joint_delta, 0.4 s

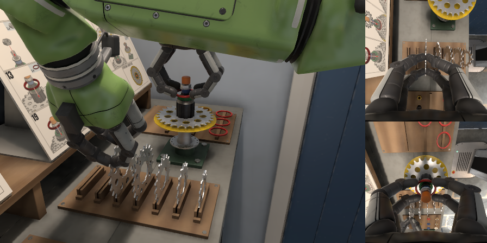R joints -16 -7 70 41 132 131 -32, 515 -72 120, 0 0 -100, -100 0 0, 24, tips 18 -22 130, 18 18 130, -18 18 130, -18 -20 131. L joints 2 9 46 41 69 -120 42, 576 99 90, 0 -47 -88, -100 1 0, 0, tips 18 4 145, 18 -7 146, -18 -7 145, -18 5 145. Torso joints 784. Base. Camera 397 435 300, 22 -89 -41, -97 -24 2

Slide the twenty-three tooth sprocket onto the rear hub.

R501497495505505493503485t500500500i500497498m500495498r500506497 Lt500480489i500529482m500529483r500471482 B500500500
